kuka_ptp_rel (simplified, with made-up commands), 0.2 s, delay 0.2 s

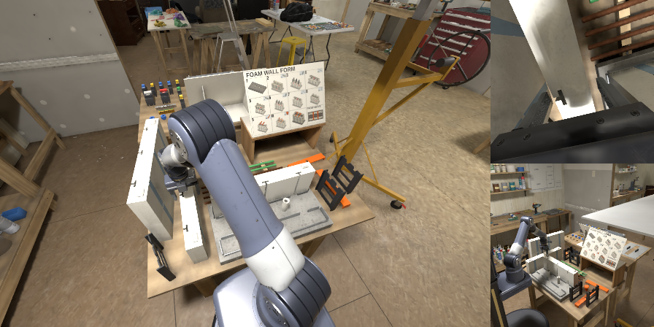R joints -23 50 78 0 51 25, 526 194 147, 0 0 -100, -4 -100 0, 83. Torso joints 475. Base. Head -20 47. Camera 16 126 821, 64 -24 -73, -35 -94 0

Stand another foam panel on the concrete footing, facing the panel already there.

PTP_REL {A1 0.09, A2 0.57, A3 0.08, A4 0.22, A5 -0.73, A6 -0.23}
